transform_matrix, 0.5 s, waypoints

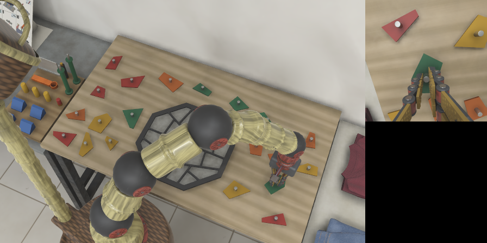R 540 -317 73, 0 -1 -100, -8 100 -1, 11. Base. Camera -194 -434 1550, 42 32 -85, 59 -81 -1
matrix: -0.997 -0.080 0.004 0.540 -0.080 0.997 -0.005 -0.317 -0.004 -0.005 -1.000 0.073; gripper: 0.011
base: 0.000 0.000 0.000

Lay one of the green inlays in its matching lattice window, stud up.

matrix: -0.817 -0.576 0.005 0.567 -0.576 0.817 -0.002 -0.116 -0.003 -0.005 -1.000 0.076; gripper: 0.000
